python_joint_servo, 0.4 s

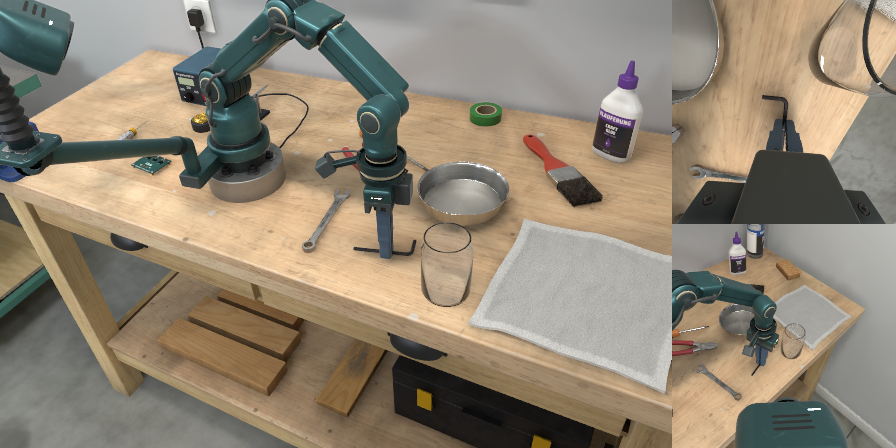R joints 16 45 81 0 53 -23, 322 -135 19, 0 0 -100, 11 -99 0, 5. Camera 557 -785 640, -34 70 -63, 93 36 -10
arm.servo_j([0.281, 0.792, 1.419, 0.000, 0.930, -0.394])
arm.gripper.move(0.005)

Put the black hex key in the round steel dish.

arm.servo_j([0.186, 0.755, 1.201, -0.002, 1.184, -0.066])
arm.gripper.move(0.000)
